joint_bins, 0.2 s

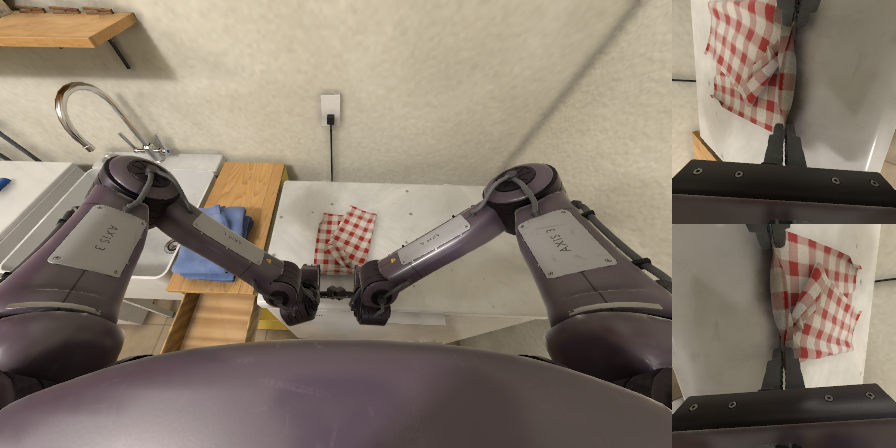R joints 78 17 -134 114 -43 -70 86, 386 -71 872, 67 4 -74, 75 -1 67, 3. L joints 81 18 -139 115 -22 -69 68, 388 59 873, 66 -11 -74, -74 1 -67, 3. Torso joints 844. Base. Head 0 56. Camera 127 0 1543, 56 0 -83, 0 -100 0

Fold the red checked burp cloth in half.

130 129 129 129 127 130 127 98 130 129 129 128 127 129 127 96 128 128 128 128 128 128
